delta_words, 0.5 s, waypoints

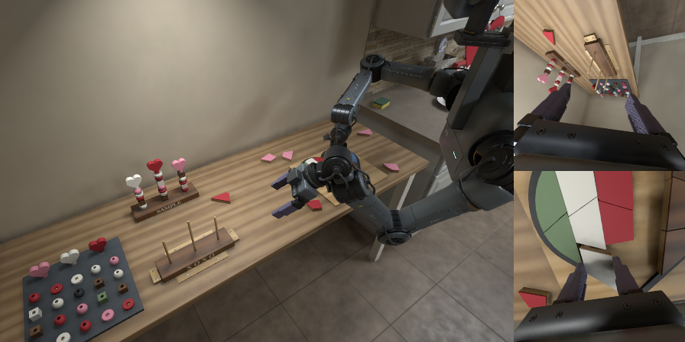R 330 847 1011, 0 100 1, 84 0 54, 46. L 51 604 601, -70 71 9, -1 12 -99, 94. Base. Camera 903, -1 64 77, 100 1 0

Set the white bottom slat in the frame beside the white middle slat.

R left 5 down 13 ccw 1 close 8 L right 0 B500500500
